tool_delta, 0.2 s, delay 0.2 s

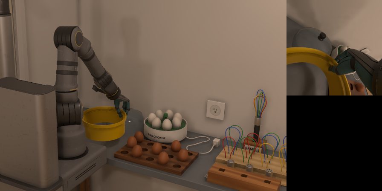R -75 750 1859, 0 100 0, 79 0 61, 0, tips 14 35 104, 17 44 104, 5 44 105. Base. Camera 1701, 1 33 94, 100 -3 0

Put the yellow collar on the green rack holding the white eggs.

R462561444501500522500t505536477i500479488m500487493 B500500500
